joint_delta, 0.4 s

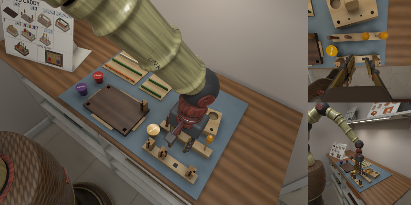R joints 15 19 28 94 1 40 -40, 576 -140 128, 0 1 -100, 41 -91 -1, 35. Torso joints 308. Base. Camera 358 -326 695, 32 52 -79, 87 -49 3

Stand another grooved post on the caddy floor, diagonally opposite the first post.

R568537492459490511440503 B500500500
